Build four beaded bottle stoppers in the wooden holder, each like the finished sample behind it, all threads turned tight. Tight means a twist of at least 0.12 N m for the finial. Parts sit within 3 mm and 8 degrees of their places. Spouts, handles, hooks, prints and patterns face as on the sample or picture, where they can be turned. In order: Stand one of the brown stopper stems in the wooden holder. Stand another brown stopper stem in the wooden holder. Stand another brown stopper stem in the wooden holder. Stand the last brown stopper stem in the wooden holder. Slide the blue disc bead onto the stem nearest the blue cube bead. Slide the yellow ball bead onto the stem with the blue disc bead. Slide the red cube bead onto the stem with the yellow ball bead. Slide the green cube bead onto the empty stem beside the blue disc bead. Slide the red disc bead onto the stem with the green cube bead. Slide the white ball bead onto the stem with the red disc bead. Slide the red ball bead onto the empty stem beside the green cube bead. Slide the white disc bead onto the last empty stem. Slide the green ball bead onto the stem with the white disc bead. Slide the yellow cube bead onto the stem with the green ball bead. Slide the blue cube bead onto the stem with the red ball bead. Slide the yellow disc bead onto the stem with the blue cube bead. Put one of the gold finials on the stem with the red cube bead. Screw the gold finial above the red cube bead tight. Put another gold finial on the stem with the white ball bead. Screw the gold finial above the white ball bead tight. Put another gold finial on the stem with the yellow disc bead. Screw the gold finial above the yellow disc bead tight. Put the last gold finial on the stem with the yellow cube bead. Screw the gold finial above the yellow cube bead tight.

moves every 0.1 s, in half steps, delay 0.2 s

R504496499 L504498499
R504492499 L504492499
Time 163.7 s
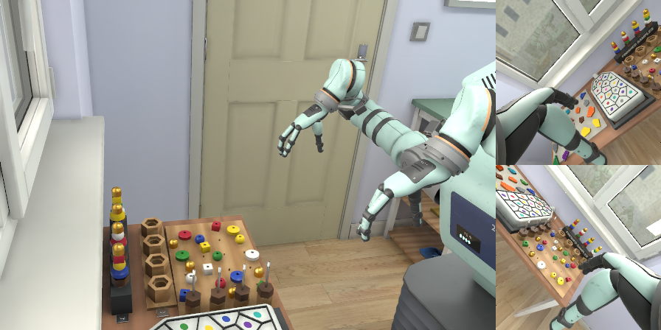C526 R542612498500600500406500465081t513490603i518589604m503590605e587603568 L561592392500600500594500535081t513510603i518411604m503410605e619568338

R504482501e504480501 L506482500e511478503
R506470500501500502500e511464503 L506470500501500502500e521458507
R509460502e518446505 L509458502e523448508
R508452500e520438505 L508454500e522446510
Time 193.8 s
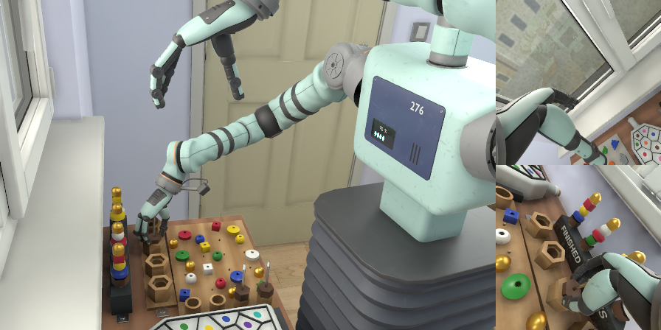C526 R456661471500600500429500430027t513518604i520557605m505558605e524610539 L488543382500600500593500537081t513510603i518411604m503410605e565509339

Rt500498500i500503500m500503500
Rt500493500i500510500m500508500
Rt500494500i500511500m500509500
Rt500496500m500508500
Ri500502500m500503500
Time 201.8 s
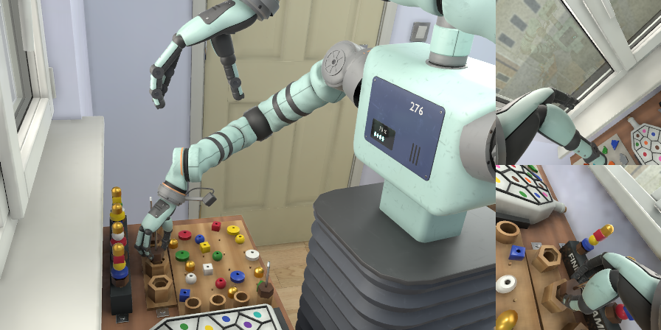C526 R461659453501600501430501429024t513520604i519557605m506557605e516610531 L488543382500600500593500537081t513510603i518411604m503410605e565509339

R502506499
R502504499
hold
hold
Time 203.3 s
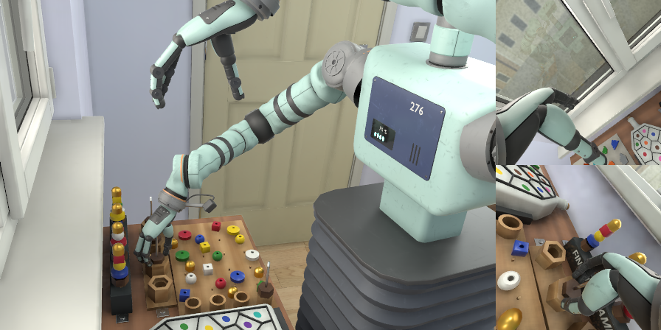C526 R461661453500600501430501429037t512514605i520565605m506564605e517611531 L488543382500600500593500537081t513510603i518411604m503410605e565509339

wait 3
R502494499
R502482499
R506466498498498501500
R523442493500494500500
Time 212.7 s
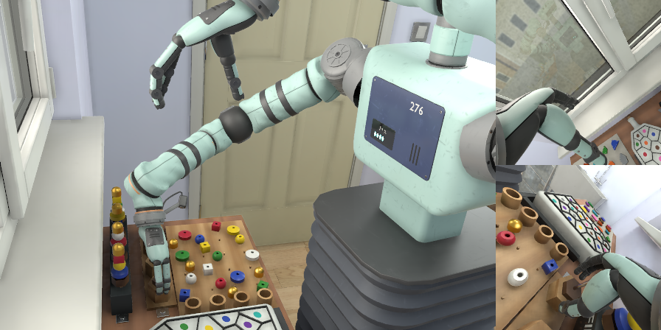C526 R466662435500600500529500404049t513510605i520572605m506572605e501603512 L488543382500600500593500537081t513510603i518411604m503410605e565509339

hold
R502490501
R502482501
R504482501
R507490502500498500500
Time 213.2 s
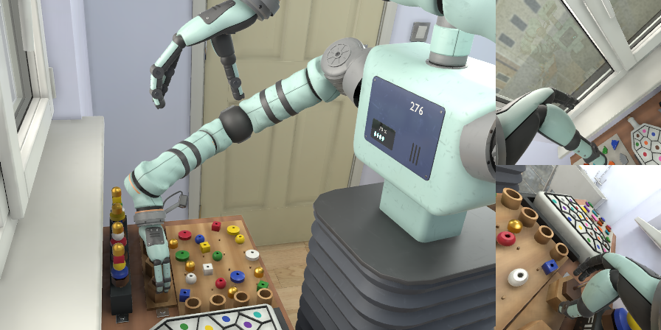C526 R466661435500600500529500404047t513510605i520569605m506569605e501603512 L488543382500600500593500537081t513510603i518411604m503410605e565509339

R523500506500494500500
R546512514500488500500
R567514525500482500500
R586506532500476500500
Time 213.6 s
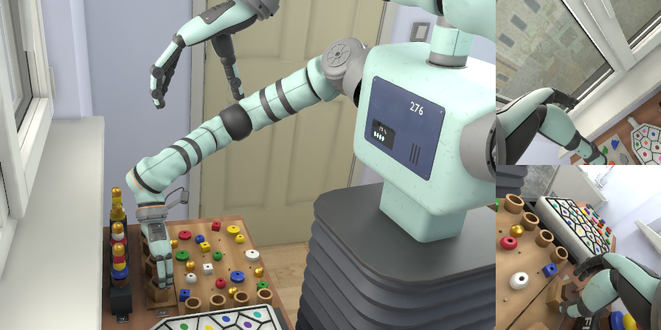C526 R470660436500600500532500405047t513510605i520569605m506569605e502603515 L488543382500600500593500537081t513510603i518411604m503410605e565509339

R595500535500472500500
R598498537499472498500
R595498533499472498500
R588498531499474498500
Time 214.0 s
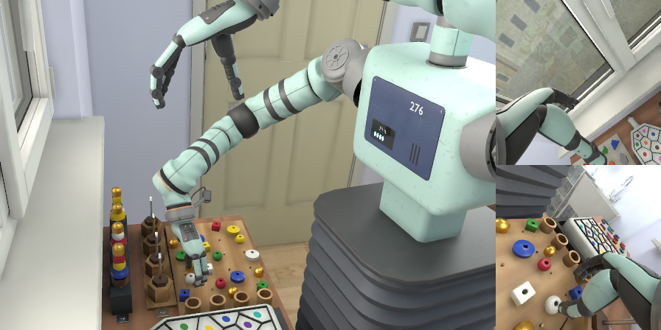C526 R488662443499600500549501413047t513510605i520569605m506569605e508604527 L488543382500600500593500537081t513510603i518411604m503410605e565509339

R570496526501480498500
R546496516501486498500
R525498507
R511498501500498500500
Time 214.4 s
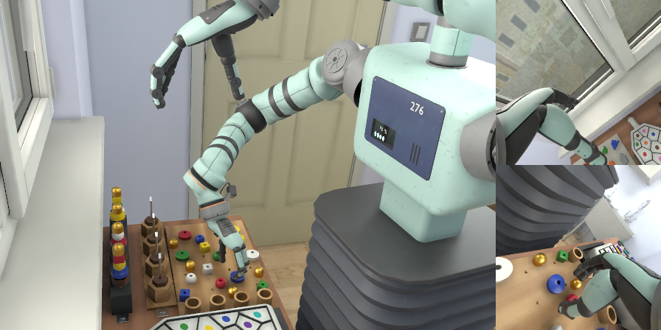C526 R504662449500600500562500421047t513510605i520569605m506569605e511604532 L488543382500600500593500537081t513510603i518411604m503410605e565509339

hold
hold
R502508501t500502500i500498500m500498500
R502520501t500504500
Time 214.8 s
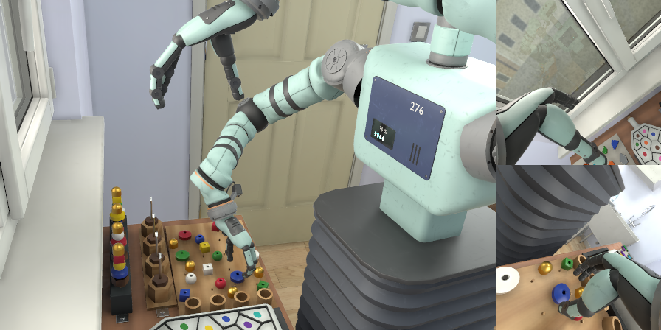C526 R507662450500600500564500423047t513510605i520569605m506569605e512604533 L488543382500600500593500537081t513510603i518411604m503410605e565509339

R502526499t500502500
R502526499t500504500i500498500m500498500
R502520501t500499500i500499500m500499500
R502514501
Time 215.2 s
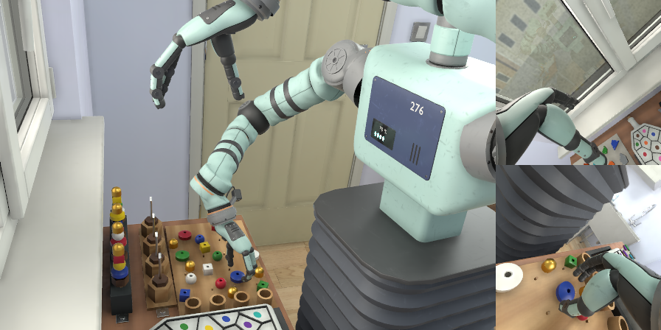C526 R507666450500600500564500423043t513512605i520568605m505568605e513606532 L488543382500600500593500537081t513510603i518411604m503410605e565509339

Rm500501500
hold
hold
Rt500505500i500495500m500495500
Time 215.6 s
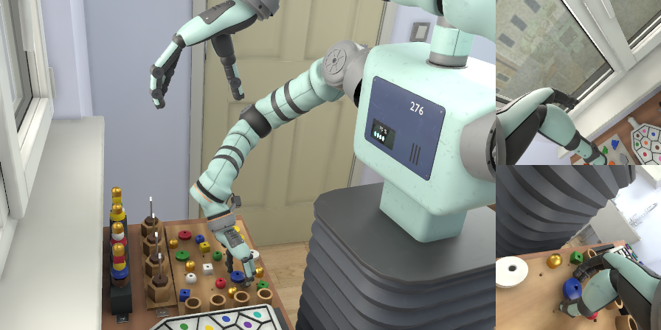C526 R507670450500600500564500423043t513512605i520567605m505567605e514608532 L488543382500600500593500537081t513510603i518411604m503410605e565509339

Rm500490500
Rt500505500i500495500m500495500
Rt500505500i500495500m500495500
Rt500505500i500495500m500497500
hold
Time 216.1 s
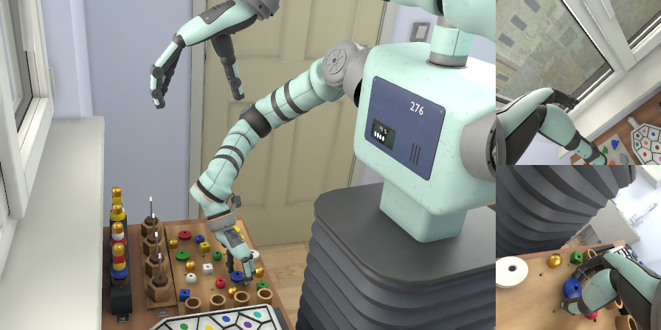C526 R507670450500600500564500423032t513516605i520562605m505560605e514608532 L488543382500600500593500537081t513510603i518411604m503410605e565509339

Rt500503499i500499499m500499499
Rt500507498i499498499m500497499
Rt500511497i499497499m500496498
hold
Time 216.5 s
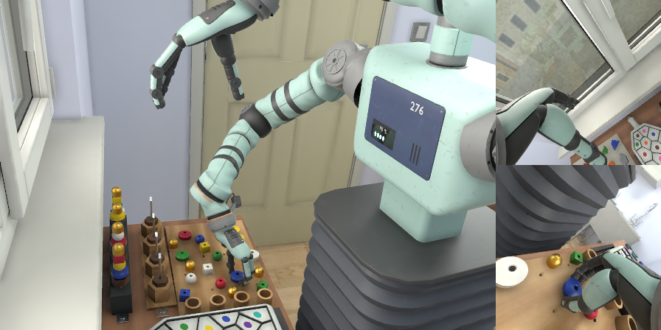C526 R507670450500600500564500423029t513518605i520559605m505559605e514608532 L488543382500600500593500537081t513510603i518411604m503410605e565509339

R499490498i500495499m500494498
R495478497500502500500
R483458492500508500500
R465434487500516500500
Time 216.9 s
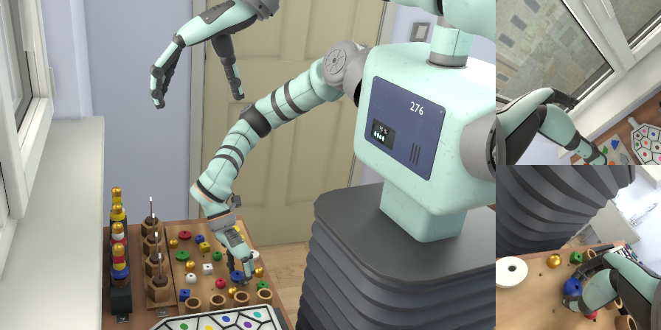C526 R507669450500600500564500423027t513520604i520559605m506560605e514607532 L488543382500600500593500537081t513510603i518411604m503410605e565509339

R451420481500522500500
R443420477500524500500
R437424476500528500500
R432428473500530500500
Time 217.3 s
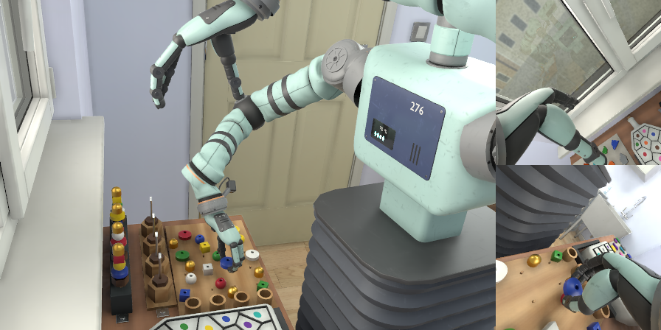C526 R498654447500600500553500415027t513519604i520558605m506559605e507599531 L488543382500600500593500537081t513510603i518411604m503410605e565509339

R428444473500532500500
R423464472500534500500
R423482472501534502500
R430492472499532502500
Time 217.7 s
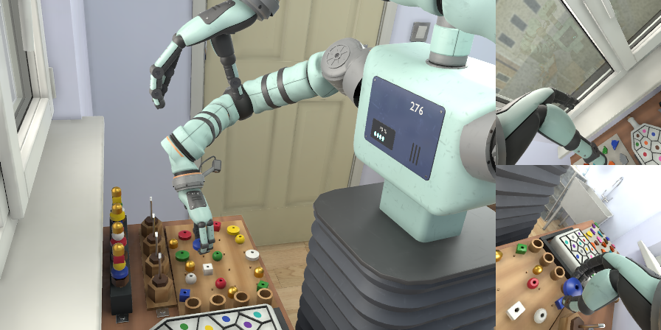C526 R482641441501600501532500405027t513519604i520558605m506559605e500593527 L488543382500600500593500537081t513510603i518411604m503410605e565509339

R444498478499526502500
R467498486501516502500
R486498494501508502500
R495498497t501510498
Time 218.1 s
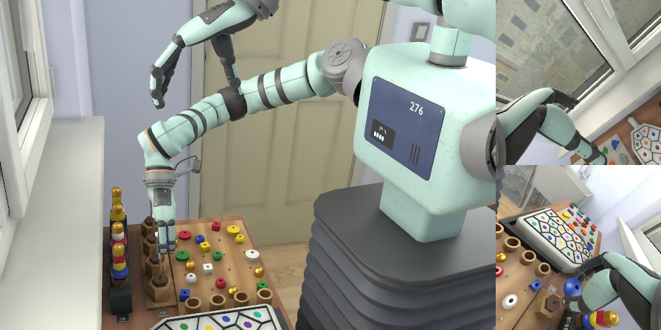C526 R467640435501600500511500401027t513519604i520558605m506559605e497592521 L488543382500600500593500537081t513510603i518411604m503410605e565509339

hold
hold
R504502501
R505508503
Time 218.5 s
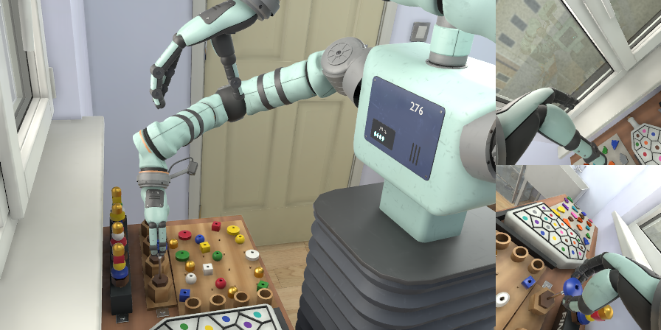C526 R466640435500600501509501400027t513519604i520558605m506559605e497592520 L488543382500600500593500537081t513510603i518411604m503410605e565509339

R504512501
R504512499
R502514501
R502520501
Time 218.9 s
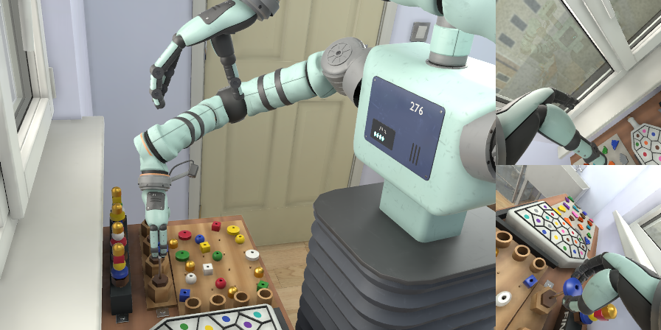C526 R466642435500600501509501400027t513519604i520558605m506559605e498593521 L488543382500600500593500537081t513510603i518411604m503410605e565509339

R502526499
R502530499
R502534499
R502534499
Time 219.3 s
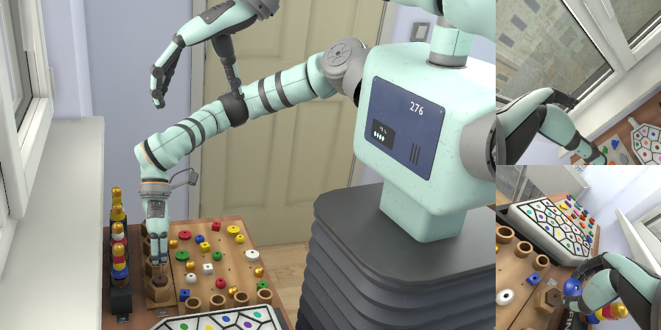C526 R466647435500600501509501400027t513519604i520558605m506559605e499596520 L488543382500600500593500537081t513510603i518411604m503410605e565509339

R504534501
R502532501
R502520499
R502508499
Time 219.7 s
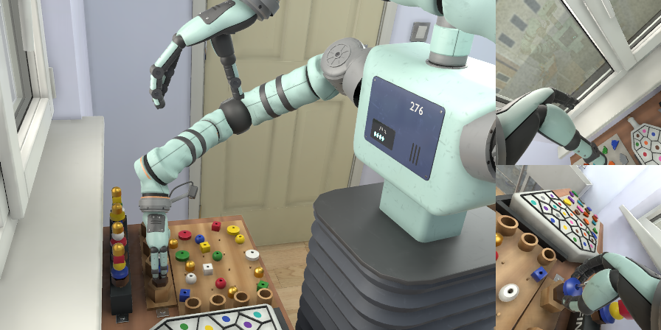C526 R466655435500600501509501400027t513519604i520558605m506559605e501600518 L488543382500600500593500537081t513510603i518411604m503410605e565509339

hold
hold
Rt501507499i499497500m499496499
Rt500502500i500499500m500498500
